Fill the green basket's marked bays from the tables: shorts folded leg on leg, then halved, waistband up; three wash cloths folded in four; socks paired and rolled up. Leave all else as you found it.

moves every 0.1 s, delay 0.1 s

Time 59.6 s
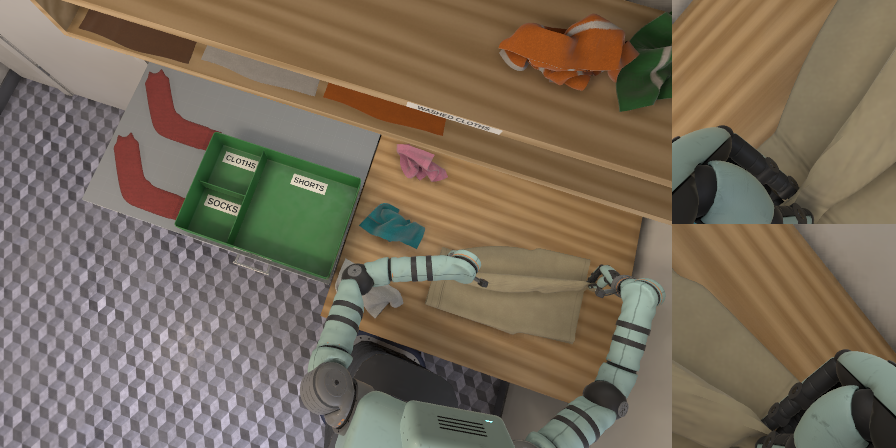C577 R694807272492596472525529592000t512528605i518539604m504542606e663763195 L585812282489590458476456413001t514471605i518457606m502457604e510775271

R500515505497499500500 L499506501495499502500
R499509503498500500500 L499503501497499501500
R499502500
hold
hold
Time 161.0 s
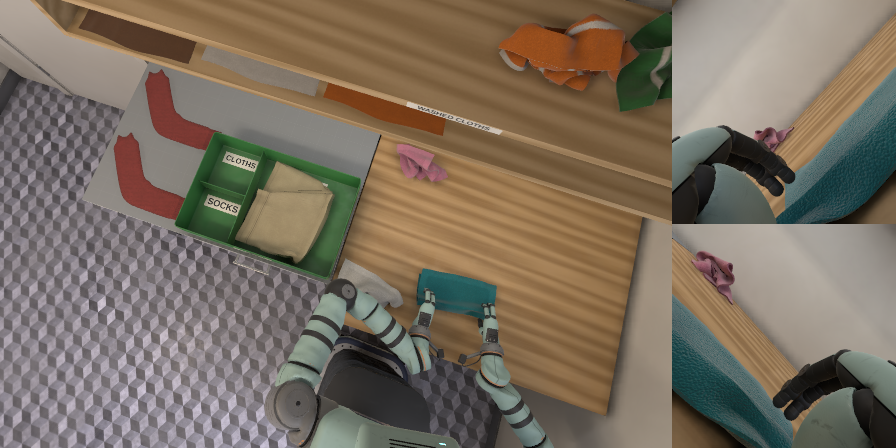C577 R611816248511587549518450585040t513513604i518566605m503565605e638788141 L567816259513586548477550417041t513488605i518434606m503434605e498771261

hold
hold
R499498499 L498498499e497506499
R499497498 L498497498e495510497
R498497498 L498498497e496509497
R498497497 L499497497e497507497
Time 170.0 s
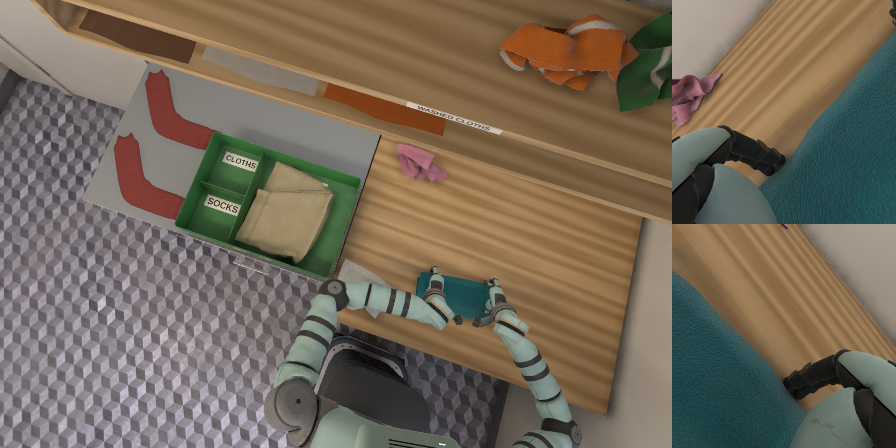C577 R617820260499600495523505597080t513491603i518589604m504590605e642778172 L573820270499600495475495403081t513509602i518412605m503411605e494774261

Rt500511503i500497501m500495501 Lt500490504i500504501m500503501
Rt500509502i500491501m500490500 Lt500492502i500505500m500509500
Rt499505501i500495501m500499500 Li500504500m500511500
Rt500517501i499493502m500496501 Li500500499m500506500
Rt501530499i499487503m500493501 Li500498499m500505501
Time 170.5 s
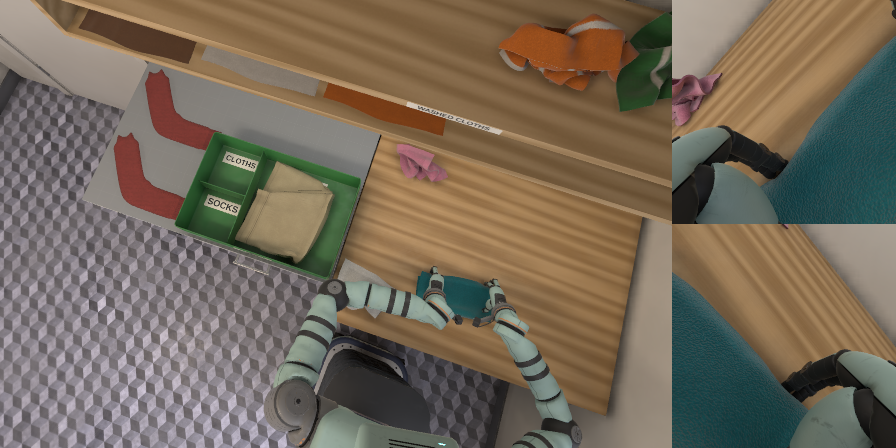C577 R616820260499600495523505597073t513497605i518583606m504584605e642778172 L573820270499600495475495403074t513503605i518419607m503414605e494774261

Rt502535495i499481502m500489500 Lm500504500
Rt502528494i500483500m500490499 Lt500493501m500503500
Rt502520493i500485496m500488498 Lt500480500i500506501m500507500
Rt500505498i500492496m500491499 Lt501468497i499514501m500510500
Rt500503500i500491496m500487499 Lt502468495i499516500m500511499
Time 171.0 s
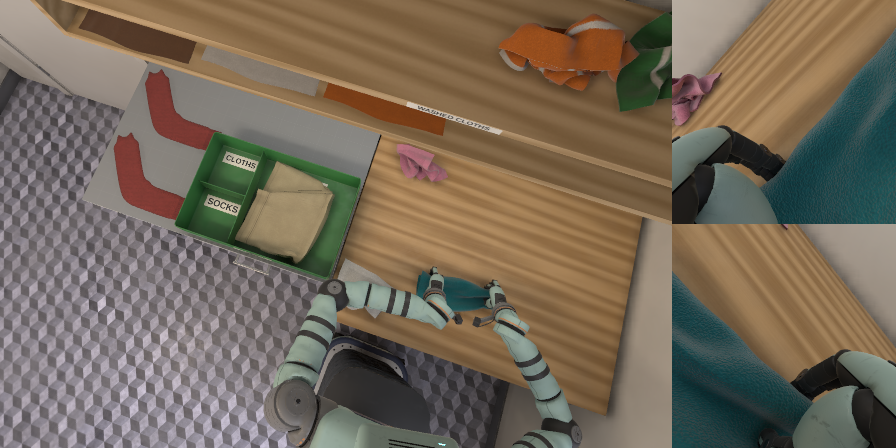C577 R616819261499600495523505597021t514533600i517563607m504572605e642778172 L573820270499600494475494403063t513497605i518422607m504421605e494774261

Rt499498502i500496499m500492500 Lt501478495i500511498m500510499
Rt499496503i500498500m500496500 Lt501490497i500508496m500510499
Rt499494503i500500501m500500501 Lt500493499i501511495m500516499
Lt499499501i500507497m500512500
Rt499495502 Lt499502502i500501499m500506500
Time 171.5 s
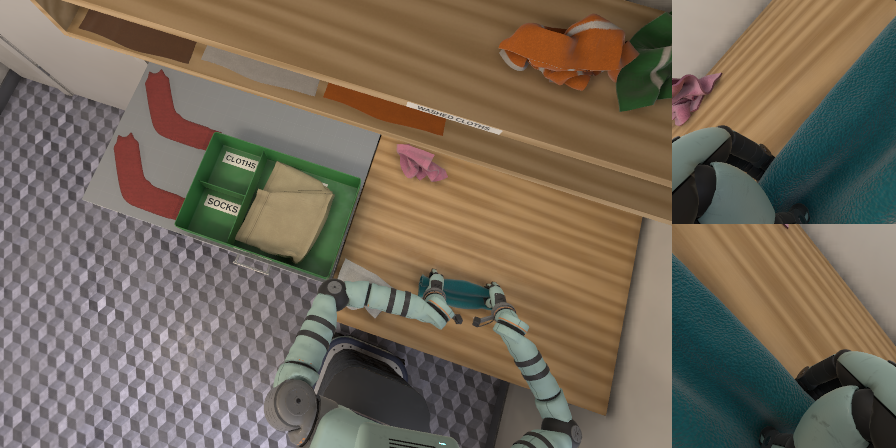C577 R616820261499600494523506597015t514533602i517561605m504562605e642778172 L573820270499600494475494403015t514468601i517441605m504439604e493775261

Rm500499500 Lt499504502i500499500m500502500
Rt499495502 Lt499504502i500498500
Ri500500499 Lt499505502m500501500
hold
Lt499505501
hold
R499500499499500500500 Lt499505501i501499500
R499500500496500500500 L499500500497500501500
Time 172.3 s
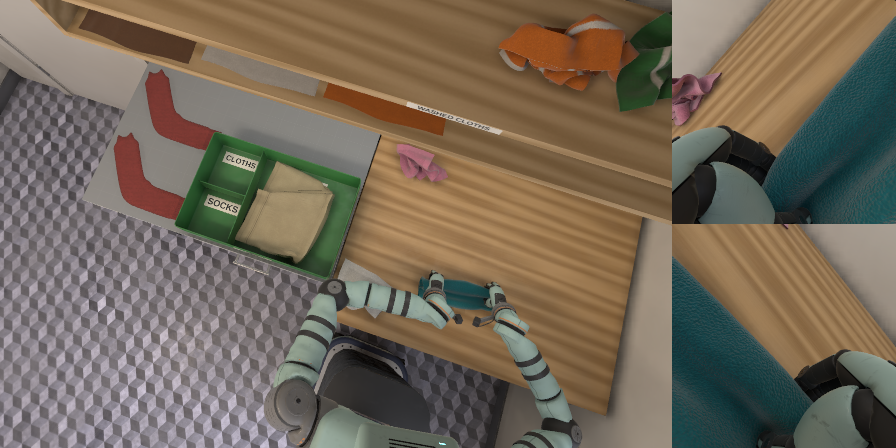C577 R616819261499600494523506597018t513531603i517561605m504561605e642778172 L573820270499600494475494403017t514471603i517439605m504443605e494774261

R500499501494500501500 L499499500493500502500
R500497501492500502500 L499498501492500502500
R499496501491500502500 L499496501492500502500
R499496501491500502500 L499495501491500502500
R499495501492500502500 L499495502491500502500
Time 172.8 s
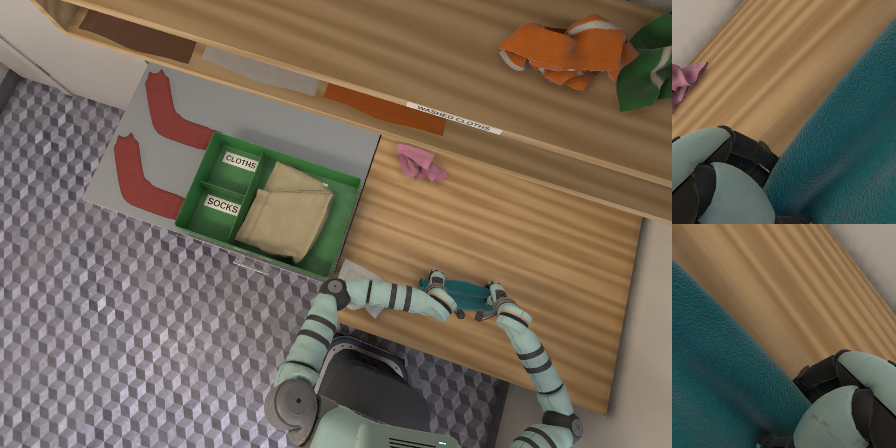C577 R617819261496598482523518596021t513528604i517561605m504561605e642775177 L573819270496598483476482405021t513474604i518438605m504444605e494773262

R499494502492500502500t500499500 L499496502491500502500
R499495502491500502500 L499496501492500502500
R499496501492500502500 L499495501492500502500
R499496501493500501500 L499496501493500502500
hold
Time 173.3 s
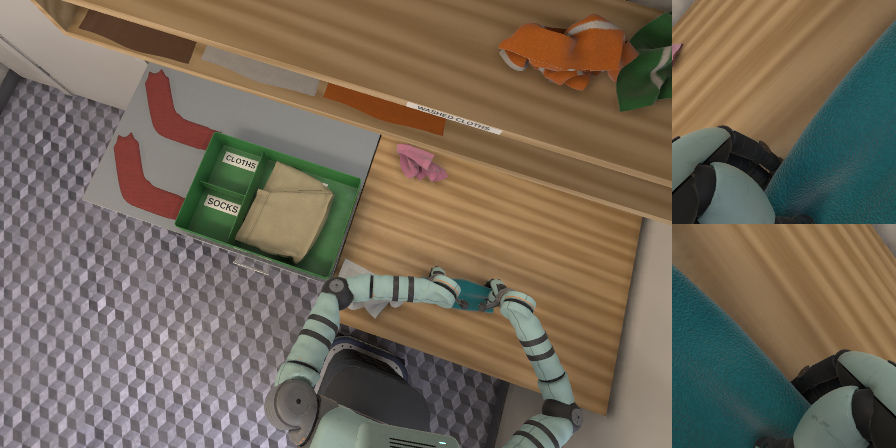C577 R617817261492594466522534591022t513526604i517561605m504561605e640771184 L573817271491594466477465409022t513475604i518438605m504444605e496771262

L499498499
hold
hold
R499497499499500500500 L499498499498500500500t500501500m500499500
R499497498497500501500t500493501i500504501m500504501 L499497498497500500500t500507501i500496501m500494501
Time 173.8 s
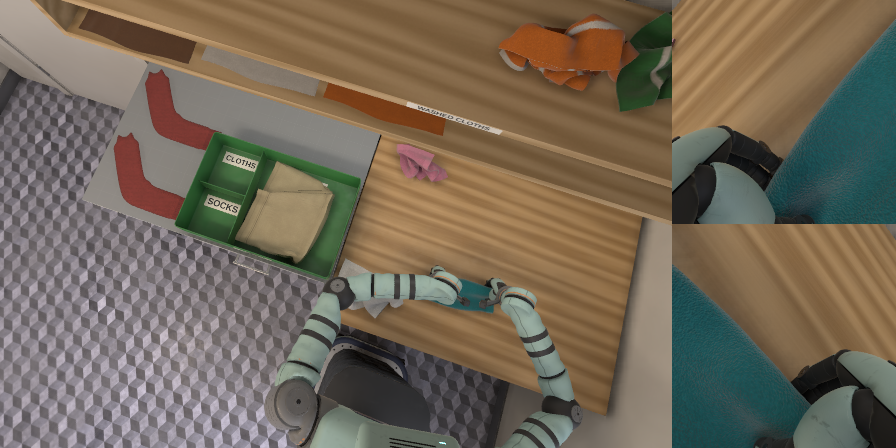C577 R617817261492593463522538590022t513526604i517561605m504561605e640771186 L574817271491593464477463410022t513475604i518438605m504444605e497770262

R499497498497500501500t500483501i500511501m500511501 L498496498497500501500t500516501i500490501m500486501
R499496498497500500500t500478500i500514500m500514500 L498496498497500501500t500520500i500487500m500484500
R498496498497500501500t500483499 L498496497497500500500t500516500m500486500
R498496498497500501500 L498496498497500500500m500492499
R499496498497500500500 L498497498497500501500
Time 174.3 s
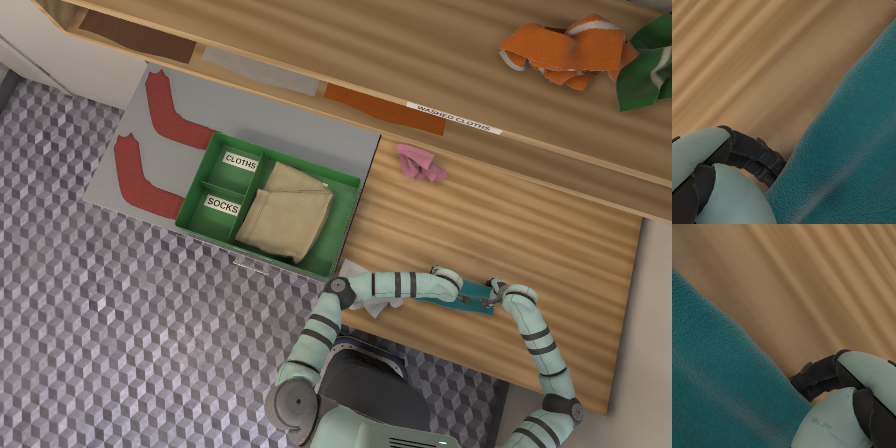C577 R617816261490590458521543588055t513506605i517574605m504574606e640769188 L573816270490590458478457413055t513494605i518425606m503427606e497770262

R499496498497500500500m500501500 L499497498497500501500
R498497498497500501500 L499496498497500501500
R498497498497501501500 L498496497497500501500
R499496498497500501500 L498496498497500500500
R499496498497500500500 L498496498497500500500
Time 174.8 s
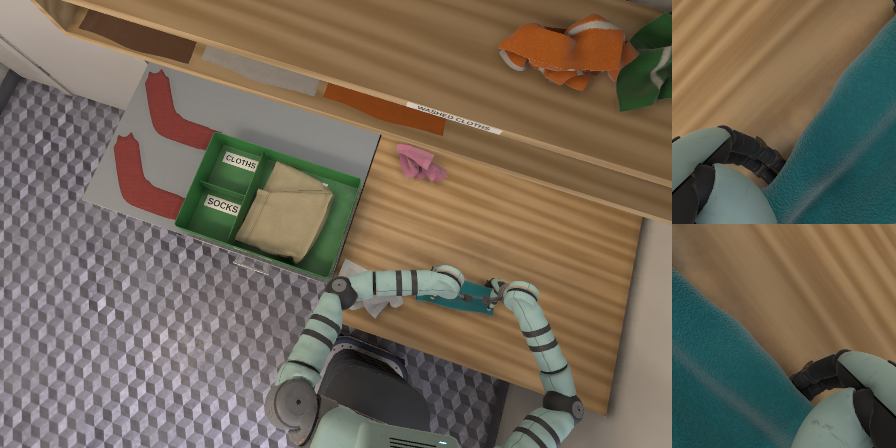C577 R616815260489588453521548585061t513503604i517576605m504576605e640767190 L573815269488587453478451415062t513498605i518424605m503423605e498769262

R498496498497500500500 L498497498497500501500
R498496498497500501500 L498497498497500501500
hold
R499498500499500500500
L499498499
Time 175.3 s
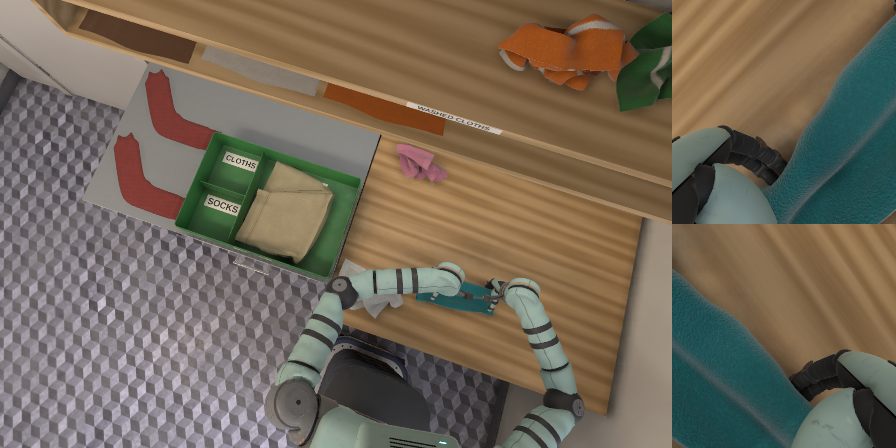C577 R616814259488585449520553583061t513502604i517576605m504576605e639766191 L573814268487585449479447418062t513498605i518424605m503423605e499768262

hold
L499498500
R500498504 L500498504
R501497509 L501497509
R501496511 L501496511
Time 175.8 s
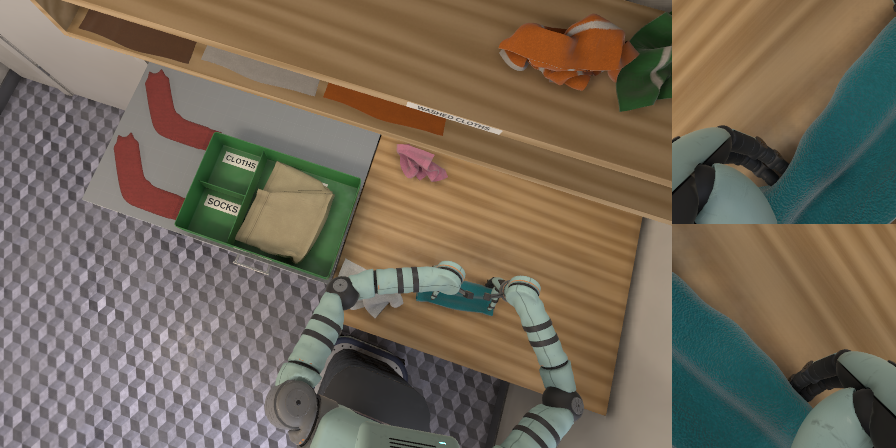C577 R616813261488585448520553582061t513502604i517576605m504576605e639766192 L573813269487585449479447418062t513498605i518424605m503423605e499768262

R502495510 L501495510
R501494507502500499500 L501494507502500499500
R500493503505500498500 L500493503504500499500
R499491500509500498500 L498492499509500498500
R498490498513500497500 L498491497513500497500
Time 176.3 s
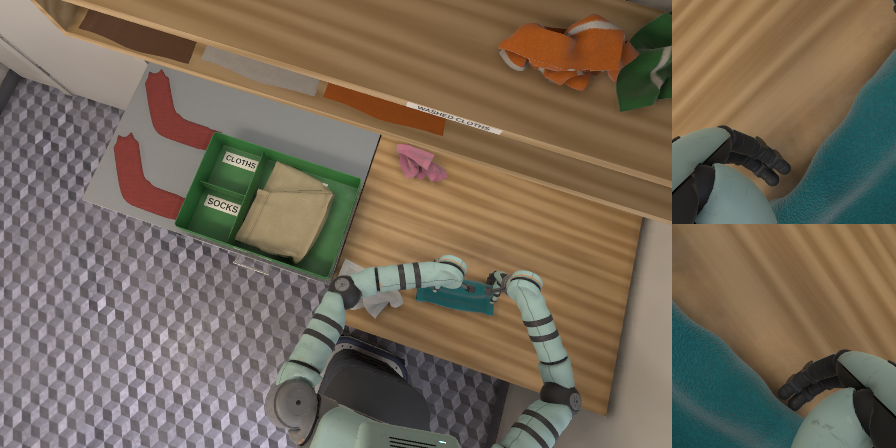C577 R618812265489586451521550584061t513502604i517576605m504576605e637765195 L574811274488586451479449417062t513498605i518424605m503423605e501766262

R498490497515500496500 L498489497515500496500
R498490496515500497500 L498489497515500496500
R499489496514500497500 L498489497514500496500
R498488496514500497500 L498489496513500497500
R497489496513500497500 L498489495512500497500
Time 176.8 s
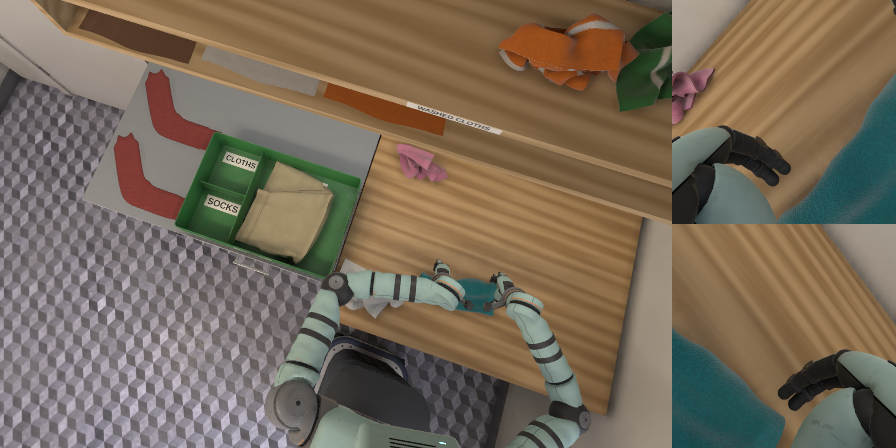C577 R617806264495597478523522595061t513502604i517576605m504576605e642767184 L574806273495597478476478406062t513498605i518424605m503423605e496765265

R498489496511500497500 L498490495511500497500
R499493497506500498500 L498493497507500498500
hold
hold
hold
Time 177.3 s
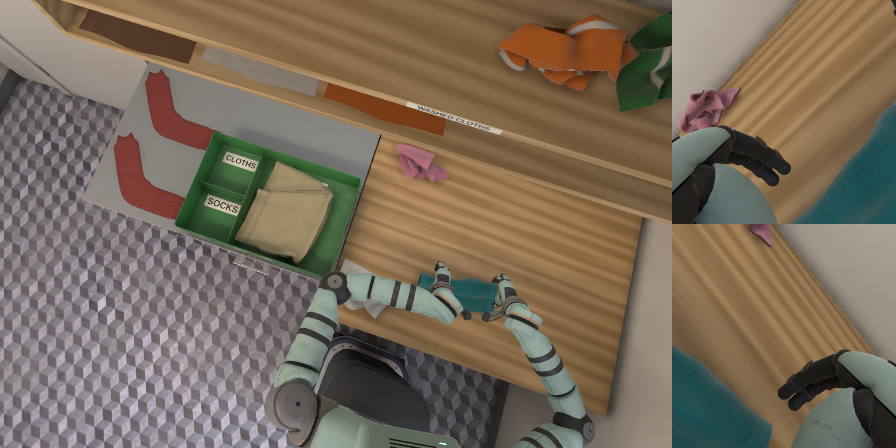C577 R617803264499600491524509597061t513502604i517576605m504576605e645768178 L574803273498600492475491403062t513498605i518424605m503423605e495764265

R498498499
R497500497503500500500 L498500498502501500500
R496503495508499499500 L497503496507502498500
R495506494511499498500 L496505494511503497500
R494507493512500497500 L495507494512503497500
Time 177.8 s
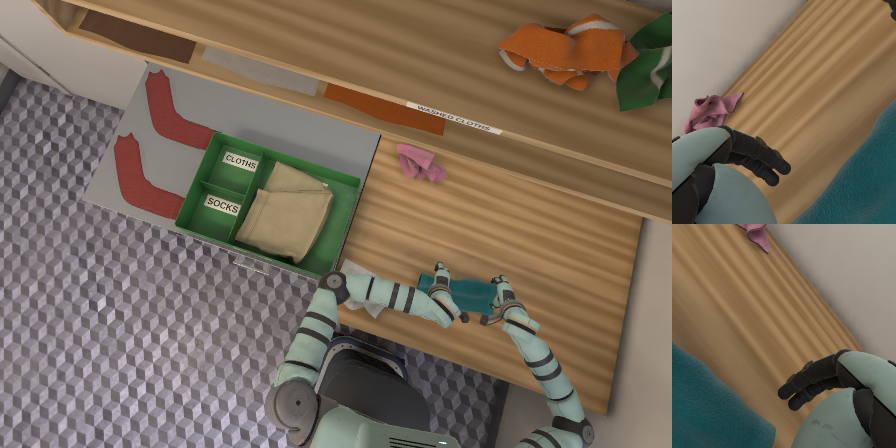C577 R616805263500600499523501597061t513502604i517576605m504576605e645769175 L574805272500600499473499404062t513498605i518424605m503423605e494765265

R494508493513499497500 L496507495513504496500
R495509494514499497500 L496508495514504496500
R496509496513499498500 L497508496512503496500
R497509497510499498500 L498508497509503497500
R498510498506500498500 L498510498506502498500
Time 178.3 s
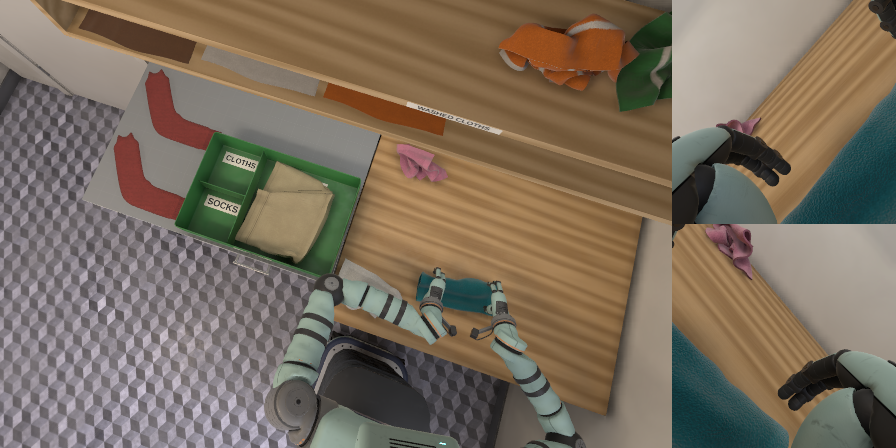C577 R615810261504598521521478595061t513502604i517576605m504576605e644778164 L572809270507598520468522408062t513498605i518424605m503423605e491770264

R499511499 L498511499503501499500
R499510499501500500500 L499510499
R499508499 L499508499
R499505499 L499505499
R498501498 L498501498e501498501
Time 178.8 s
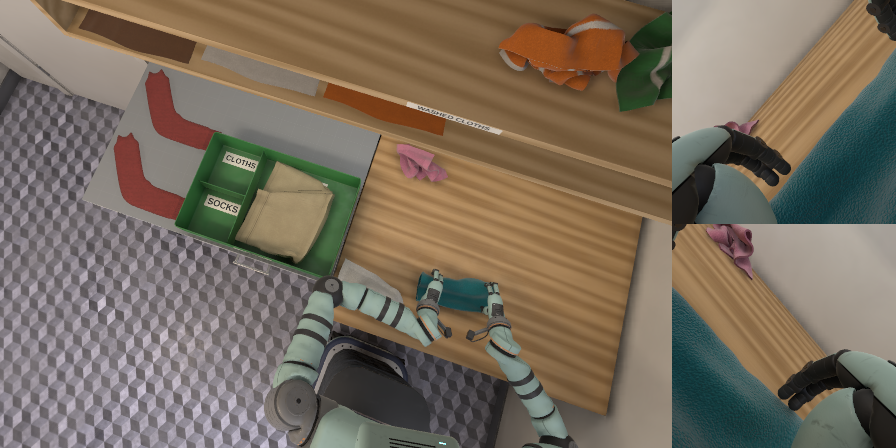C577 R614816261506596527520472594061t513503604i517576605m504576605e641783160 L572816270509596526467527410062t513498605i518424605m503423605e490773263

R498500496 L497499496
R497500493 L497499493
R496499490t501498500 L497499490
R496499487t501497500 L496498488
R496499485t501496500 L496498486t500501499
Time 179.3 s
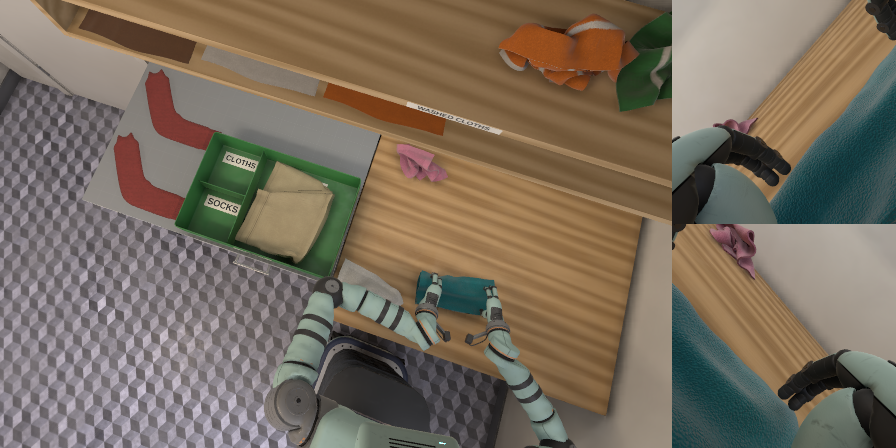C577 R613816257506596527520472594059t512504604i517576605m504576605e641783158 L571816267509596526467527410061t513497605i518424605m503423605e490774263

R496499485 L496499484
R495500484 L496499484e502506496
R495499484t500496500 L495499485e502505496
R497499488 L496499488t500501500
R498500494
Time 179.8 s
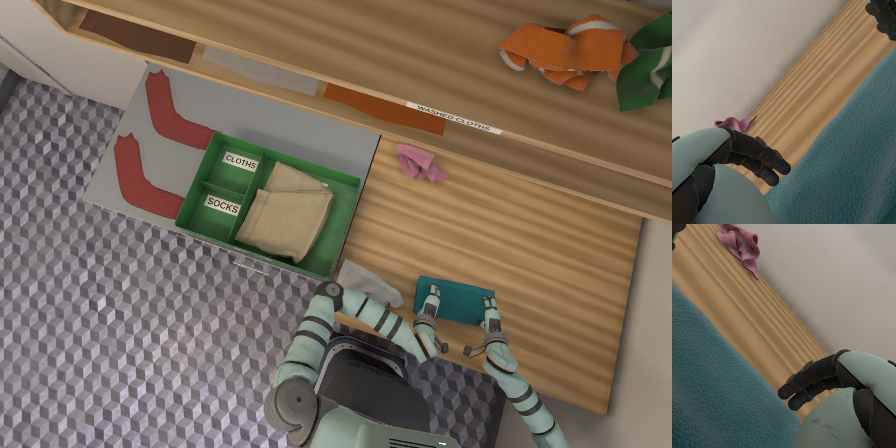C577 R611816249506596527520472594061t513503605i517576605m504576605e642783151 L569816259509596526467527410061t513497604i518424605m503423605e490778260

hold
hold
R499492499t500501500i500496500m500497500 L499490500498503501500t500496500i500503500m500503500
R499485499t500504500i500494500m500495500 L499482500496506502500t500495500i499502500m500501500
R499482500i500494500m500495500 L499479500495507502500t500485500i499509500m500505500
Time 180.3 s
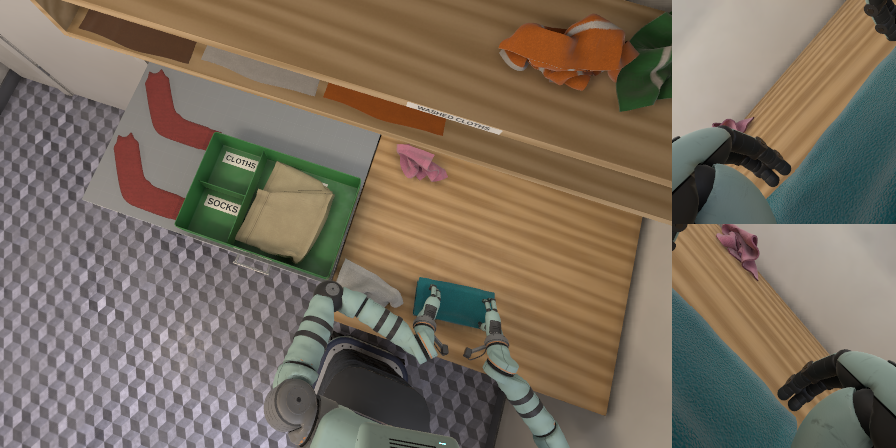C577 R611814248506596527520473594059t513503605i517574605m504575605e642782150 L569813258509597523463525410058t513496604i518425605m503425605e490778260

R499482500t500504500i500495500m500495500 L499481500495508502500t500498500i500503500
R499483499499500500500t500504500m500496500 L499487500496509502500t500490500i500507500m500505500
R500485499t500504500m500497500 L500494500497511502500t500504500i500499500m500501500e492485509
R501486500498500501500t500501500m500499500 L501497500498513502500i500498500e491485509
R503486500497500501500t500506500i500495500m500497500 L502498499498515502500
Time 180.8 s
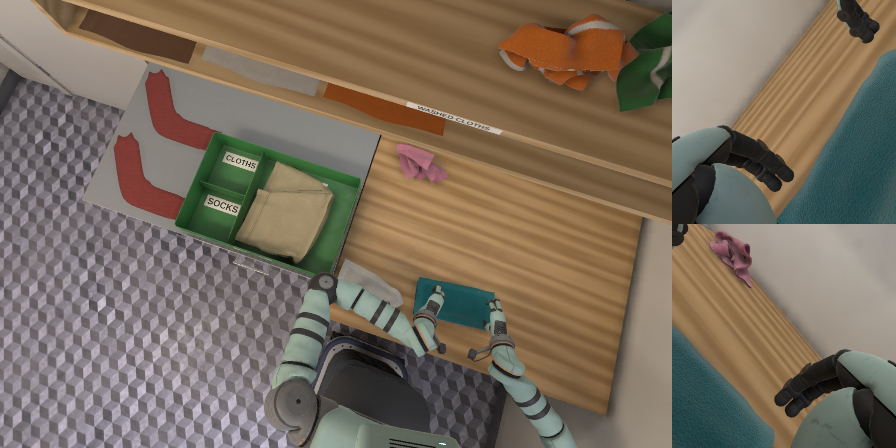C577 R612807248505596526521473594047t513508605i517568605m504569606e645778152 L570807258508599515449517416043t513487604i518432605m504430605e487771265

R504486500497500500500t500501500i501500500m500499500 L504498499499516502500
R505487499496500500500t500505499i500497500m500498499 L505498500499516502500
R507487499496501501500t500499500i500502500m500501500 L506499499499516502500
R509487499497501501500t500499500 L508499499498516501500
R511488499497500501500 L509499499498517502500
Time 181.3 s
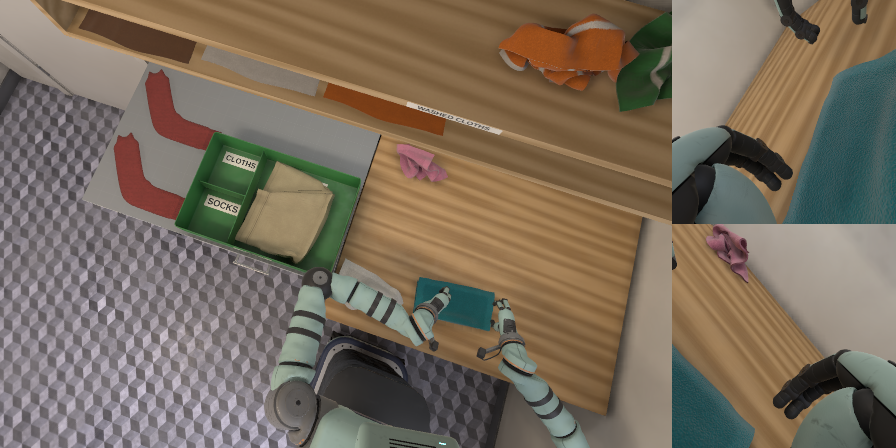C577 R615800248504598519522481596042t513512604i518566605m504567605e648771155 L573807258507599510423512437050t513492604i518429605m504429605e483765268

R512488499496500500500 L510499498499517502500
R512489499496500500500 L511499498499517502500
R512489498497500501500 L511499499499518502500
R513489498497500501500 L510499499498518502500
R513490498496500501500 L510499499498517502500
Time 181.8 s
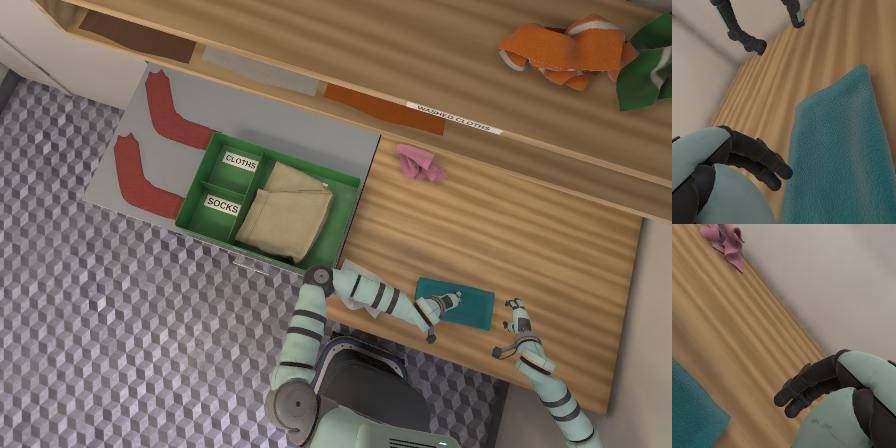C577 R622795248502599513522487597044t513511604i518567605m504568605e651762154 L579808257505600506407507463050t513492604i518429605m504429605e484761270

R512490498496501500500 L510500499499517502500e508490501
R512491498496501500500 L509499498499517501500
R511491498497500501500 L508499499499517501500
R510491498497500501500 L507500499499517502500
R509492498496500500500 L505500499499517502500
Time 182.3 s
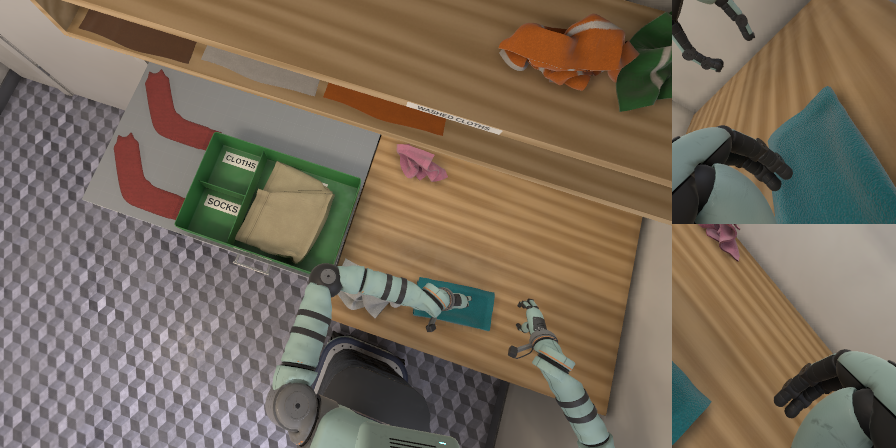C577 R630790246500600505523495597044t513511604i518567605m504568605e652755153 L585808257502600502400502498050t513492604i518429605m504429605e489756270

R507493498496500500500 L503500499499517502500
R505493498 L501503499499513501500
R504493497499500501500 L500506499500509500500
R503494497 L499512499500505500500
R502495498 L498516499
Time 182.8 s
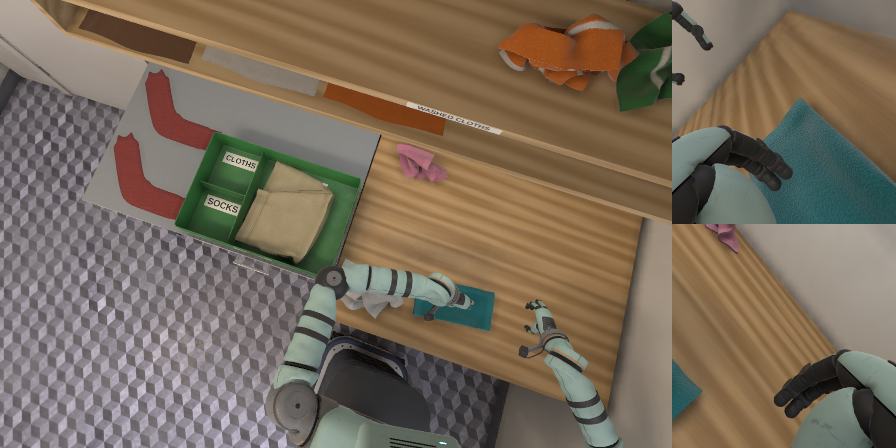C577 R634787245499600501522500597044t513511604i518567605m504568605e653751152 L587811256500600500403500523050t513492604i518429605m503429605e492757268

L498514500
R499497500 L499509500
L499506499
L498504499
L498503499
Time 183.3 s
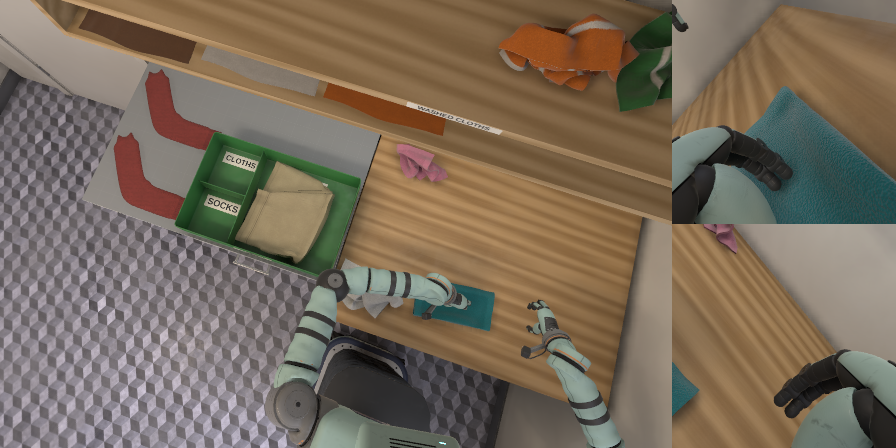C577 R634786245499600501523500597044t513511604i518567605m504568605e653750152 L587818256500600499403500523050t513492604i518429605m503429605e493762267

hold
hold
L499500500t500496500i500503500m500502500
R499498499 Lt500494500i500505500m500505500
hold
L498500499t500495500i500505500m500505500
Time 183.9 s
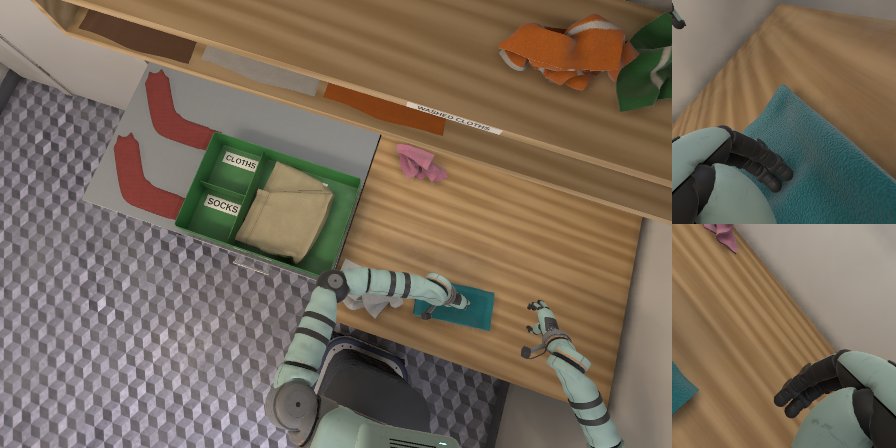C577 R634786245499600501523500597044t513511604i518567605m504568605e653750152 L587819256500600499403500523045t513489604i518431605m503431605e493763267

Lt500496500i500505500m500505500
Lt500496500i500505500
Lt500496500i500505500m500504500
Lt500496500i500505500m500504500
Lt500496500i500505500m500504500
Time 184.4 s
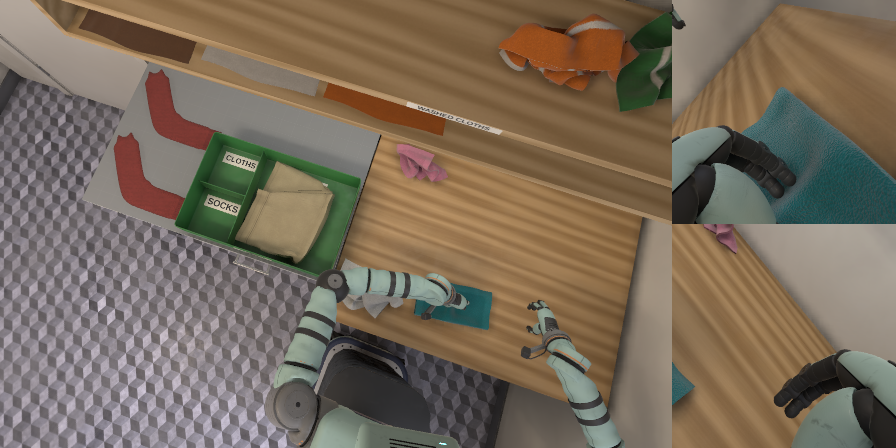C577 R634786245499600501523500597044t513511604i518567605m504568605e653750152 L587819256500600499403500523036t512485604i518437605m503437605e493763267

Lt500496500i500506500m500504500
Lt500495500i500506500m500504501
Li500506500m500504501
Lt500495500i500507500m500505500
Lt500494500i500507500m500505500
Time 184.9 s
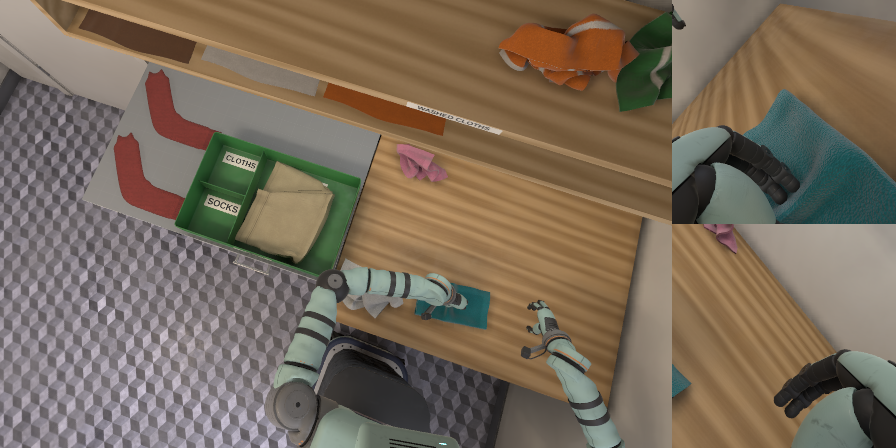C577 R634786245499600501523500597044t513511604i518567605m504568605e653750152 L587819256500600499403500523026t512482605i518444606m504443605e493763267

Lt501494500i500508500m500505500
Lt501494499i500508499m500505500
Lt500493499i500508499m500505500
Li500507499m500505500
Lt500494500i500507499m500505500
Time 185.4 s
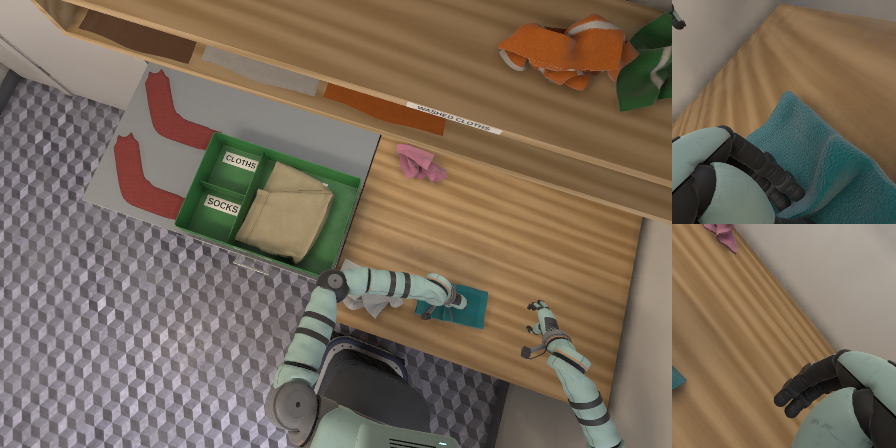C577 R634786245499600501523500597044t513511604i518567605m504568605e653750152 L587819256500600499403500523013t512477605i518453606m504451605e493763267

Lt500499500i500502499m500506500
Lm500506500
Lm500507499
Lt501495499i500503499m500502499
Lt502483496i499510497m500505497
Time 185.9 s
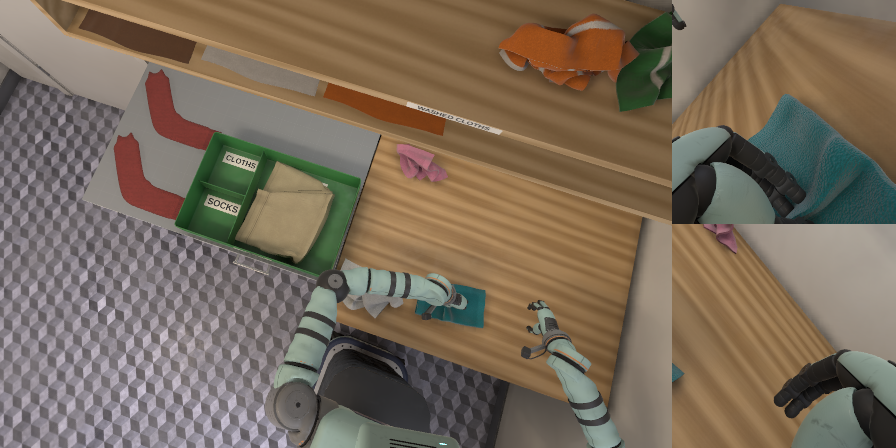C577 R634786245499600501523500597044t513511604i518567605m504568605e653750152 L587819256500600499403500523011t512478605i518454606m503455607e493763267

Lt503472490i498516493m501508495
Lt504466485i498521489m501511493
Lm501512493
Lm499511494
Li497520490m500512494
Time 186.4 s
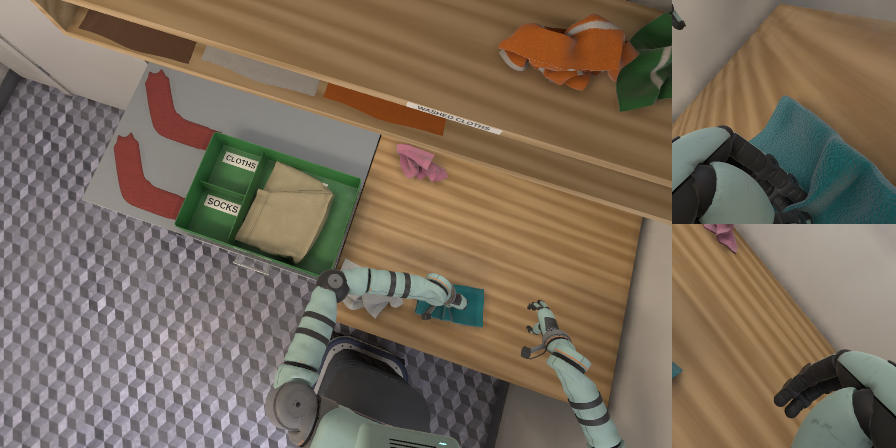C577 R634786245499600501523500597044t513511604i518567605m504568605e653750152 L587819256500600499403500523003t512472604i518457605m503456605e493763267

Lt505470486
Li498521489m503512494
Lt505469485i498521489
L498500501m503512494
L498496500
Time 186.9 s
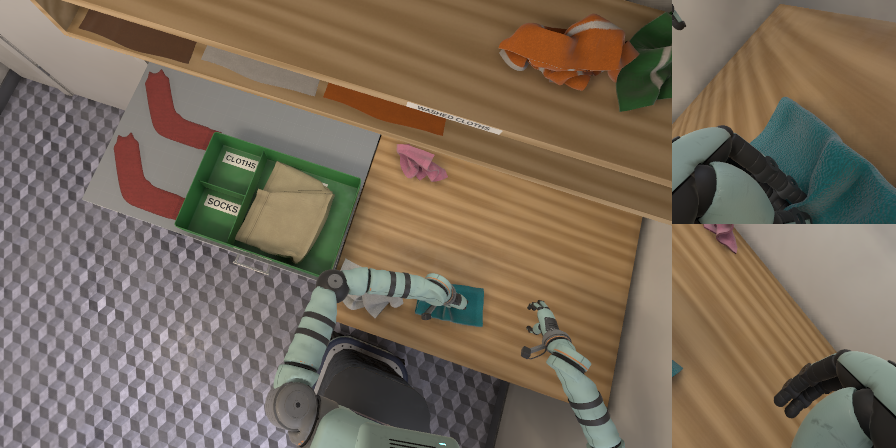C577 R634786245499600501523500597044t513511604i518567605m504568605e653750152 L587819256500600499403500523002t512472604i518457605m503457606e493763267

L498492500
L499488500i498521489m502512493
L499486499t505468485
L499484499m502512493
L499483499
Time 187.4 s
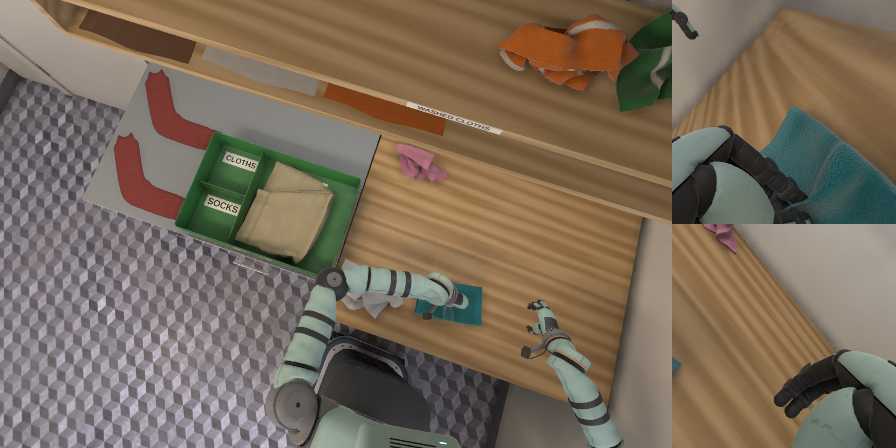C577 R634786245499600501523500597044t513511604i518567605m504568605e653750152 L587814256500600500403500523002t512472604i518458605m503457606e492760268

L499481499i497522488m501513493
L498480500
L498479500
L497477500
L495476501500500501500
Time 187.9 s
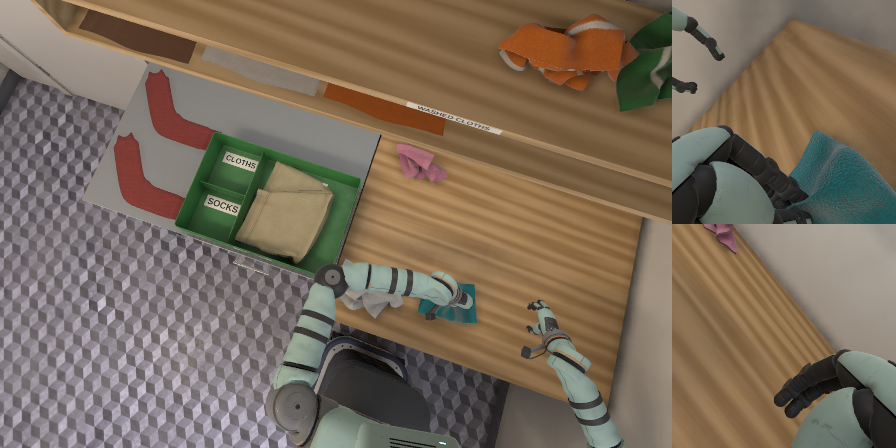C577 R634786245499600501523500597044t513511604i518567605m504568605e653750152 L587803257500600500403500523002t513472605i519458605m504457606e492754269

L493475501
L493475501
L493476502
L492477503
L493479502
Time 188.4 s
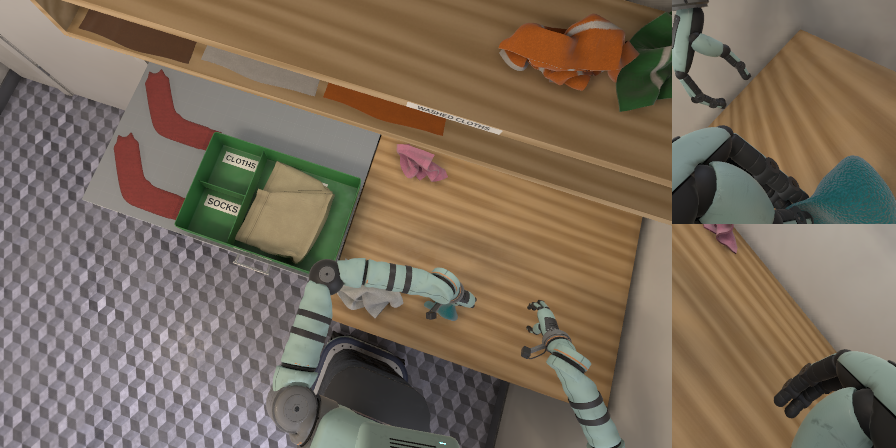C577 R634786245499600501523500597044t513511604i518567605m504568605e653750152 L584792258499600500403499523002t513472605i519458605m504457606e489746271

L496488500
hold
hold
hold
hold
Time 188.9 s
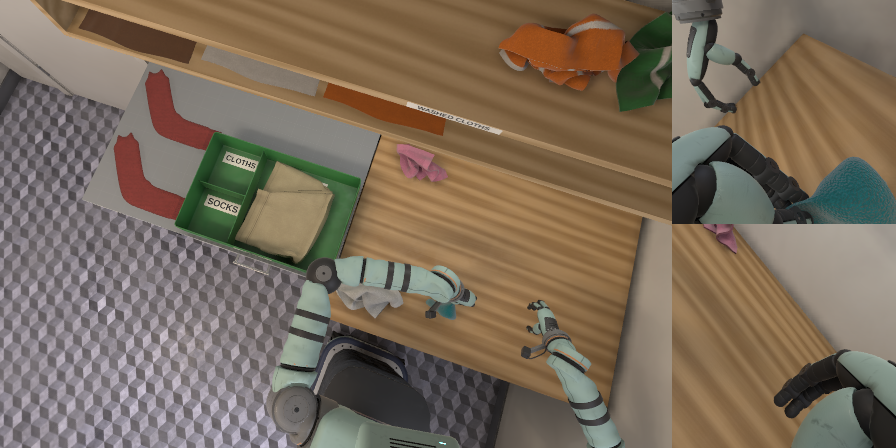C577 R634786245499600501523500597044t513511604i518567605m504568605e653750152 L583787258499600500403499523002t513472605i519458605m504457606e488743272

hold
hold
hold
hold
hold
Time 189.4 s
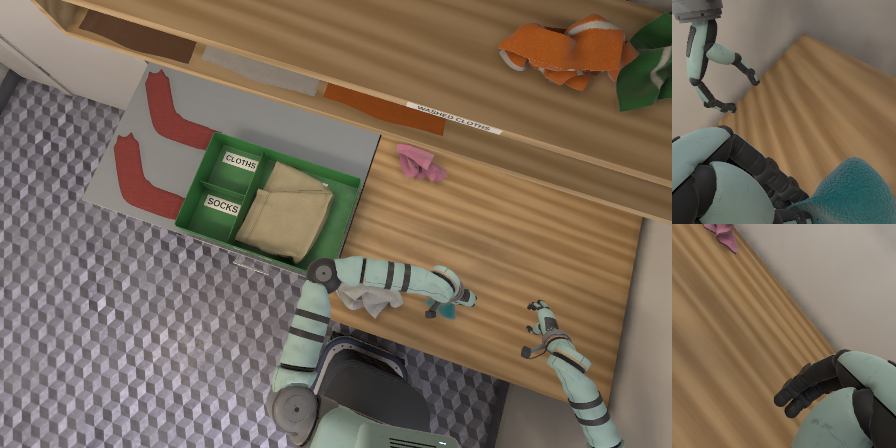C577 R634786245499600501523500597044t513511604i518567605m504568605e653750152 L583787258499600500403499523002t513472605i519458605m504457606e488743272

hold
hold
hold
hold
hold
